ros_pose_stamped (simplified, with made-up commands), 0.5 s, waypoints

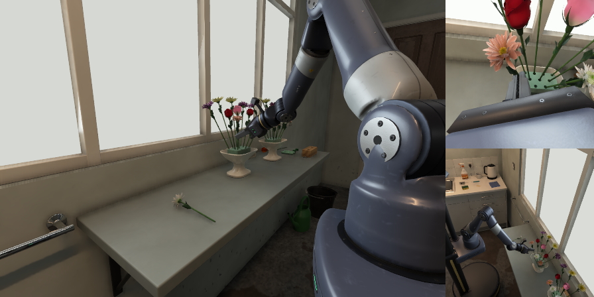R 469 -448 195, 83 -27 -49, -10 -93 35, 3. Base. Camera 205 390 324, 36 -91 -21, -93 -37 0
pose: {position: {x: 0.4688, y: -0.4481, z: 0.1947}, orientation: {x: 0.862, y: 0.042, z: 0.472, w: 0.181}}
gripper: {position: 0.0026}
base: {forward: 0.0000, left: 0.0000, turn_left: 0.000}

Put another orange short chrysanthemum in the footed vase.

pose: {position: {x: 0.4716, y: -0.4593, z: 0.1656}, orientation: {x: 0.861, y: 0.042, z: 0.473, w: 0.182}}
gripper: {position: 0.0047}
base: {forward: 0.0000, left: 0.0001, turn_left: 0.000}
